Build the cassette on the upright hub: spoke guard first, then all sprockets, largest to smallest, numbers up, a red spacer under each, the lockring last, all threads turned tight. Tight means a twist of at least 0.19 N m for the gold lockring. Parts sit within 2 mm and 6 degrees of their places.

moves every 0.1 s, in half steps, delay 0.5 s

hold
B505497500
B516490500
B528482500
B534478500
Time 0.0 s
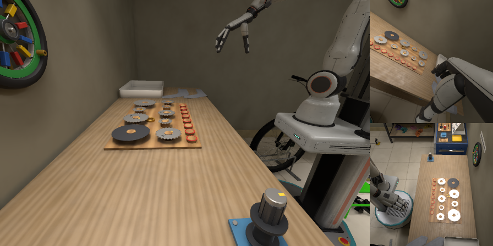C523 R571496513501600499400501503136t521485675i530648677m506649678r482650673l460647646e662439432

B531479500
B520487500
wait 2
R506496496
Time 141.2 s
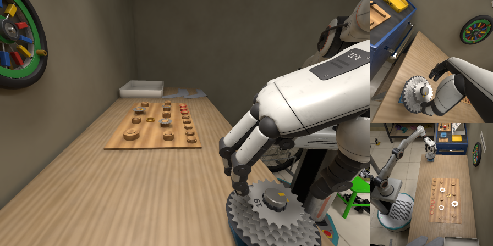C523 R536545298509597521402504520085t521513677i534620678m509620678r486557594l470555584e609488376

R502502501
hold
hold
hold
hold
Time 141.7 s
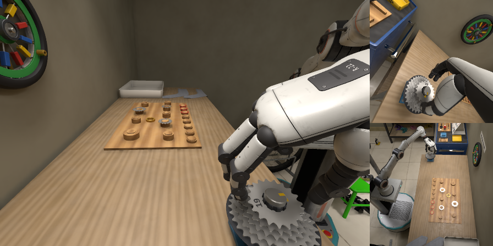C523 R536547297509597522402504520085t521513677i534620678m509620678r486557594l470555584e609491374

hold
R503498504
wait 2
R504510506
R505520509
R505520509
R506516507
R505508504
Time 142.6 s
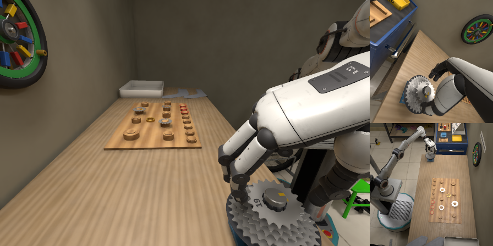C523 R536547297509597522402504520085t521513677i534620678m509620678r486557594l470555584e609491374

R503504504
hold
hold
R501498503t500502500i500497500m500497500
Rt500504500i500495500m500495500
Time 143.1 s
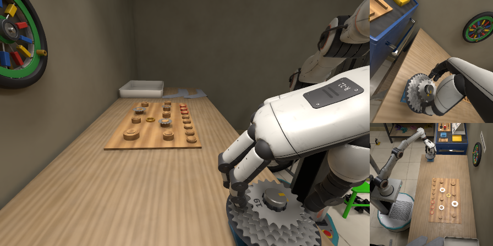C523 R537552298509597522402504520085t521513677i534620678m509620678r486557594l470555584e609487376

Rm500495500
Rt500503500i500495500m500495500
Rt500503500i500495500m500495500
Rt500503500i499500500m500499500
Rt500504500i500501500
Rt500502499i500498499m500498499r500500499
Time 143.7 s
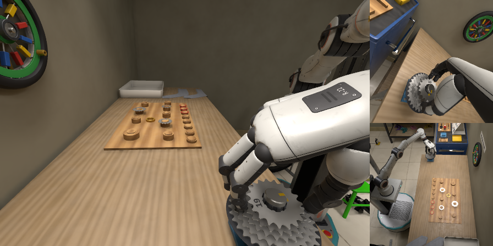C523 R537553298509597522402504520081t521515677i534617678m509618678r486557594l470555584e610487376

Rt501505500i500495500m500495499r500500496l500501497
Rl501501496
Rt501505500i499495500m500495499r500500496
Rt500505499r500500496l501501496
Rr500500496
Rr500501496l500501497
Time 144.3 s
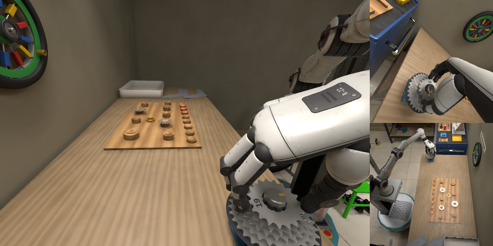C523 R537553298509597522402504520074t521519677i534614678m509614678r486557593l470555584e610487376

Ri500496500r500501496l500501497
hold
R503490504r499501497l500501498
R503484504
R504484502r499502498l500501499
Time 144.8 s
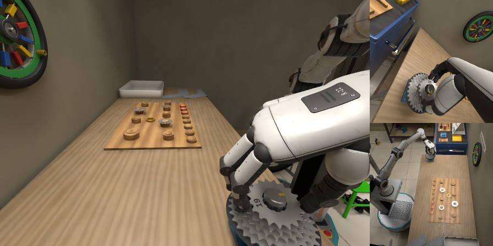C523 R537553298509597522402504520073t521519676i533613678m509613678r486557586l470557578e610487376

hold
hold
R502496505491500505500
R503496508480500510500
R504492511472502513500
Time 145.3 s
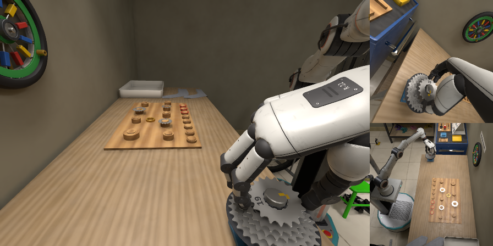C523 R537551298509597522402504520073t521519676i534613678m509613678r486559582l469558575e610487376

R504494511469502514500
R504496511474502512500
hold
hold
R502498501500500500500
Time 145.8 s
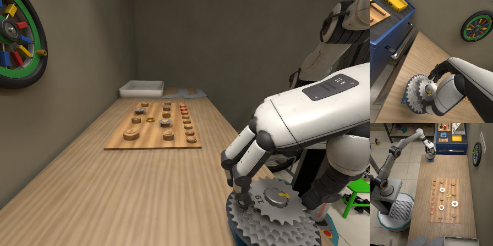C523 R537551299504599513402501520073t521518676i534613678m509612678r485560581l469559574e612479380

hold
hold
R501504503
R500512504500502500500
hold
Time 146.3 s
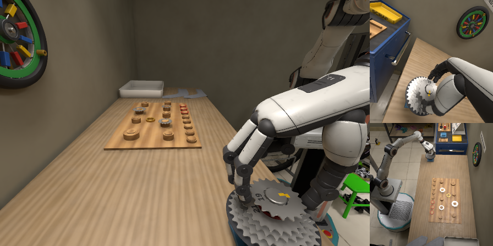C523 R537550299498600499402498521073t521518676i534613678m509612678r485560581l469559574e616466389

hold
hold
R502500501t500505500i500498499m500498500
R502504501t500502500i500499500m500499500
Rt500499500i500501500m500501500
R501500503t500499500m500501500
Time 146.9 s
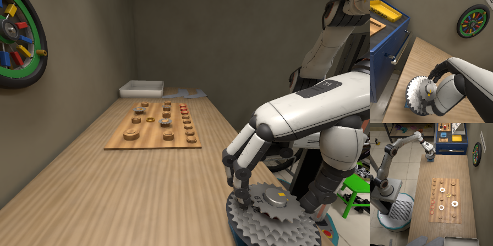C523 R537552299498600499403498522073t521518676i534613678m509612678r485560581l469559574e616466389

Rt500498500i500502500m500502500
Rt500497500i500503500m500503500
Rt500496500i500506500m500505500r500499502l501498503
Rt500498500i500504500l501497504
Rm500503500r500498509l500499503
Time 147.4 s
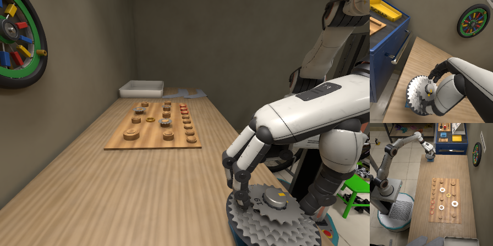C523 R537553299498600499403498522074t521517676i534613678m509613678r485560581l469559574e616467389

R501486503l501497504
R501470503t501504500i500498500m500497500r500499509l501499507
R499450511t501510500i500492500m500491500
R497442525t500513500i500488500m500488500
R488454563500498500500t500511500i500488500m500488500
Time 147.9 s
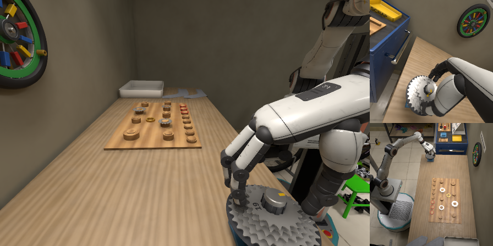C523 R537553299498600499403498522083t521514676i534619678m509618678r486559583l469557577e616467389

R478482602503494499500t500501500i500499500m500499500r500500499
R473498627501492498500t500505499i499498499m500498499r500500496l500501497
R472506633500490500500t500501500i500497500m500498500r500500499l501500500
R473510636500490500500t500503500i500495500r500500501l500500501
R474512634500490500500t500500501i500499500m500500501r500500502
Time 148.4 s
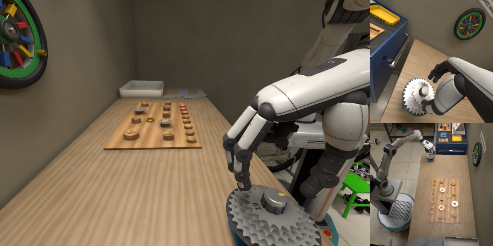C523 R536544302497600499402498522067t521522676i534611678m509611678r486557594l470555584e617464392

R473514636502490501500t500506500i500498500m500498500r500501498l500500498
R472514633503490499500t500499500i500499500m500499500r500501500l501500500
R472512633503490499500t500503499i500497499m500497499r500500499l501500499
R472512635502490501500t500499500i500501500m500501500r500499502l501500502
R472512633502490501500i500501500m500501500
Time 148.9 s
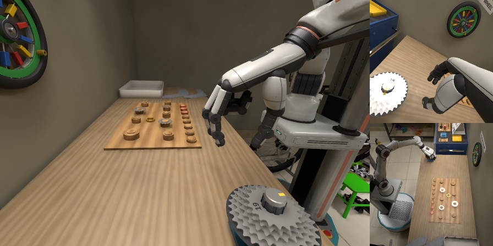C523 R530544333498600499401498514054t521528676i534604678m509604678r486557593l470556584e621448415

R473514636502490501500r500500501l500500501
R473512636502490501500
R474512634502490501500
R476510621502490501500
R476512615503492499500
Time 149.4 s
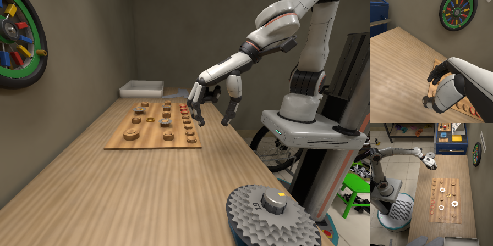C523 R523548370499600499400499503050t521531676i534602677m509602677r486557593l470556584e629441435

R479510605503492499500
R479508601502492501500
R480508599502492501500
R481510597502494501500
R482510600502494501500
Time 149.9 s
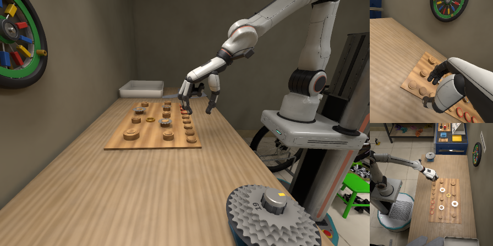C523 R516552405500600499400499492052t521530676i534603678m509604678r486557594l470556585e635439444

R482512600503492499500
R480516608503490499500
R478522607502490501500
R483530592502492501500
R490534564
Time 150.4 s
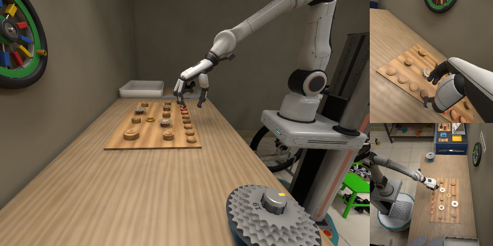C523 R510555432500600498401500485052t521530676i534603678m509604678r486557594l470556585e632440447

R494532535504498502500
R499526515
R502514501502500501500
R503504499
hold
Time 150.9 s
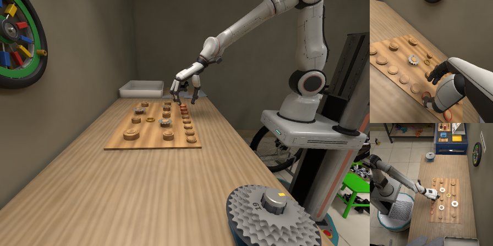C523 R505560459501600498403501477052t521530676i534603678m509604678r486557594l470556585e621442453

hold
hold
hold
R501498498
R502498496
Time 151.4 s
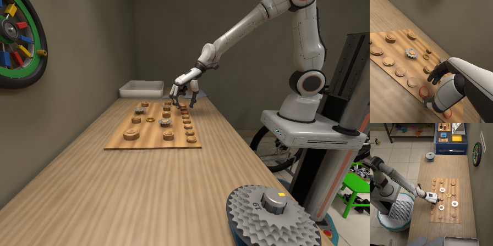C523 R504566464501600499403501476052t521530676i534603678m509604678r486557594l470556585e617443455

hold
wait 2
R500518500
R500534500
R503536499
R503526499
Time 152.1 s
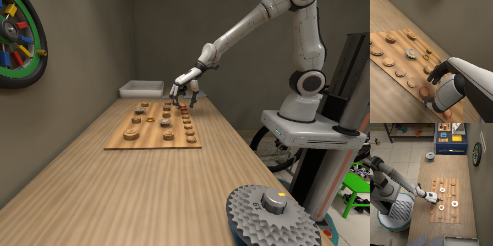C523 R504566463501600500403500476052t521530676i534603678m509604678r486557594l470556585e617443455

R502516501
R502506501
R502500501
hold
hold
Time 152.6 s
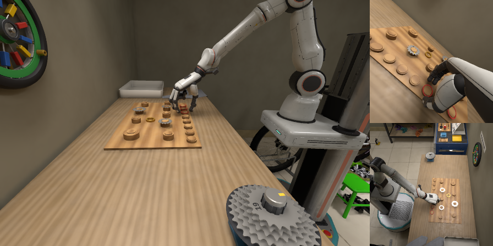C523 R504572463501600499403501476052t521530676i534603678m509604678r486557594l470556585e614444455

Rt500502500i500498500m500498500
Rt500505500i500496500m500496500
Ri500496500m500496500
Rt500504500i500496500m500496500
Rt500503500i500496500m500496500
Rt500503500i500496500m500496500
Rt500499500i500496500m500496500
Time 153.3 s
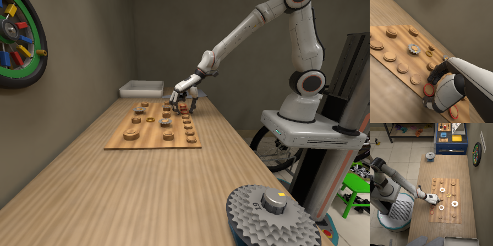C523 R504574463501600499403500476051t521531676i534603678m509603678r486557594l470556585e612445456

Ri500496500m500496500
Ri500496500m500495500
Ri500495500m500495500
Ri500495500m500501500
Rt500503500i499500500m500499500
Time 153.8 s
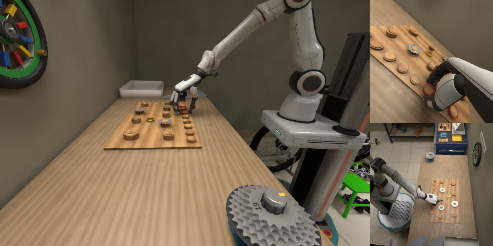C523 R504574463501600499403500476039t522536677i534596678m509596678r486557594l470556585e612445456

Rt500508499i499499499m500497499r500500497l501500498
Rr500500496l501500496
R502498501t500506499m500498499r500500496
R502486501r500500496l501501496
R503470499m500497499r500500496l501501496
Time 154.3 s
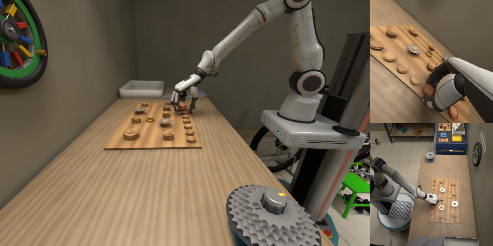C523 R504574463501600499403500476037t521533677i534591678m509592678r486557594l470556585e612445456

R503448493500498500500r500500496
R506434478r500501496l500501497
R513434449500498500500l500501497
R519448418500496500500t501506499i500497500r499501497
R524466398t501507498i500497499r499501497l500501498
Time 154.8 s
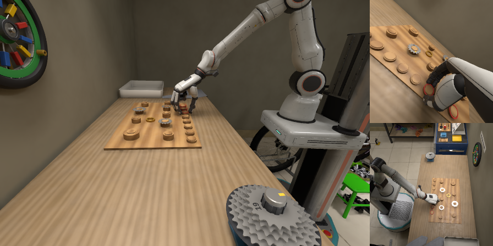C523 R504573463501600499403500476036t521535677i533592678m509593678r486557589l470556580e613445456

R524480394500496500500l500501498
R524486389498496499500t500508499i499495499m500495499r500502498l500501498
R525488392498496499500r500502498
R525488390498496499500
R526486389498496499500i500496499r499502498
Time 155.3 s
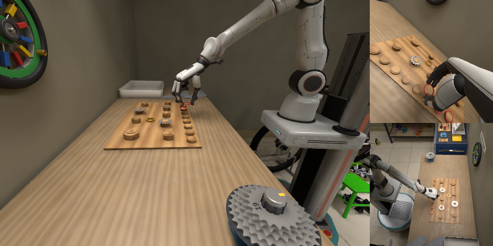C523 R506558452500600500403500474035t521535677i533592678m509592678r486558584l470558575e624441451

R525486390498496499500
R525486392498496499500
R523488391498496499500
R525488392496496500500
R526488389496496500500
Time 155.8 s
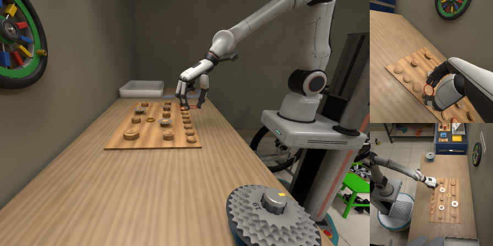C523 R512554423500600501404500471035t521535677i533591678m509592678r486560580l469559573e632440446

R525486390498496499500
R524486389498496499500
R525488392498494499500
R527488391
R526488393496496500500
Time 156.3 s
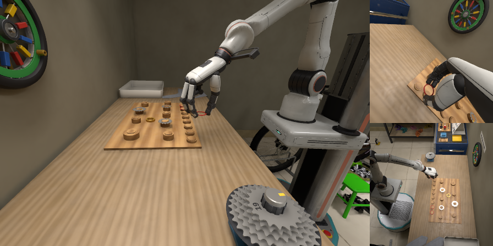C523 R518551393500600501405501468035t521535677i534591678m509592678r485561580l469559573e633440443

R526488395496496500500t502509498i499497499
R525486397498496499500
R525486392498496499500
R525488392498496499500
R524488394497496501500
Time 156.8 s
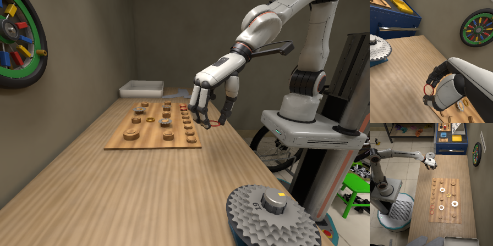C523 R524548363500600502407501464035t521535677i534591678m509592678r485561580l469559573e628441435

R526488395497496501500
R526490395497496501500
R523494400498496499500
R520502412498496499500
R517510431497496501500
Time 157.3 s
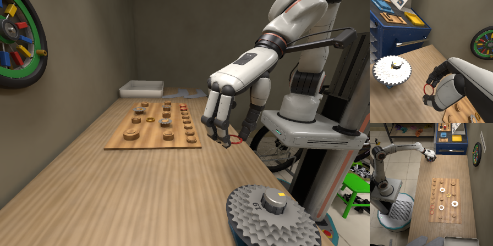C523 R530545333501600501408501461035t522536677i534591678m509592678r485561580l469559573e622445423

R511516459t500508499m500495498
R505516480
R502510496
hold
hold
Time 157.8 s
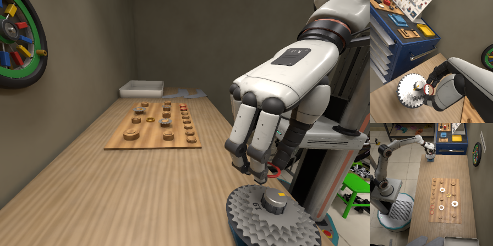C523 R536544305501600502409501458035t522536677i534591678m509592678r485561580l469559573e618453407

hold
hold
hold
R500498504
hold
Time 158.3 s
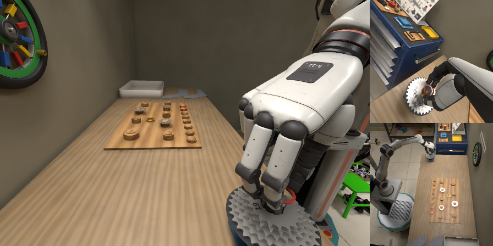C523 R537547299500600501410500457035t522535677i534591678m509592678r485561580l469559573e617456403

R500498504
hold
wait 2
R500502500502500501500t499509498
R500506500
R500510500502500501500
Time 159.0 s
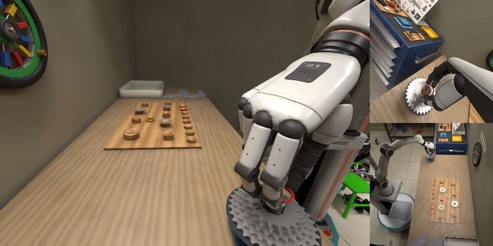C523 R537547299500600500410500457035t522535677i534591678m509592678r485561580l469559573e617455403

R501510503
R501506503
hold
R501498503
hold
hold
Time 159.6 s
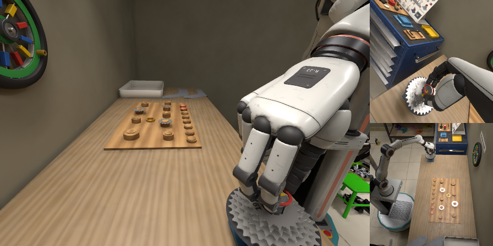C523 R537549299500600502410500457035t521535677i534591678m509592678r485561580l469559573e616456402

R502502501
R503506499t501506499i500497500m500496499
R502506501t500502500i500499500m500499500
R501502503t500499500i500501500m500501500
Rt500499500i500502500m500501500
Rt500498500i500502500m500502500
Rt500498500i500503500m500502500
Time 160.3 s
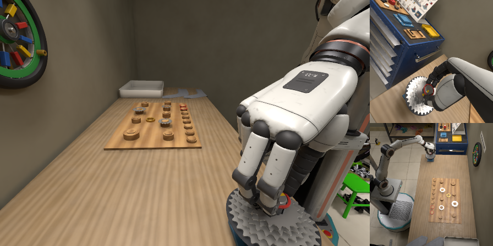C523 R537551299500600502410500457035t521535677i534591678m509592678r485561580l469559573e616456402

Rt500495500i500507500m500507500r500499502l500499502
Rt500491500i500512500m500512500l500500504
Rt500487500i500516500m500516500r500497508l501497507
Rt500486500i500516500m500516500r500498506l501499504
Rt500492499m500510499l502497505
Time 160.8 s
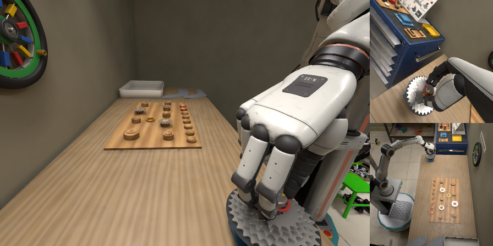C523 R537552299500600502410500457039t521533677i534593678m509594679r485561580l469559573e616457402

R501488503r500500503l501498504
R501474503r500500503l501498504
R497458512r500500503l501500503
R488450525r500500503
R469460556500502500500r500500503
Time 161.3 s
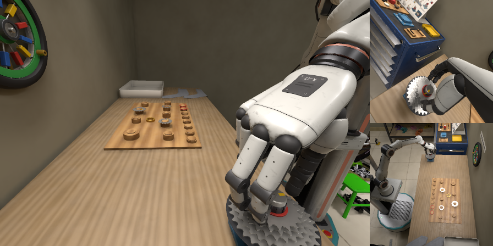C523 R537552299500600502410500457075t521518677i534613678m509614679r486558587l469557579e616457402

R449482589l500500501
R438500608500504500500
R434506617
R432510620500504500500
R431512622500506500500
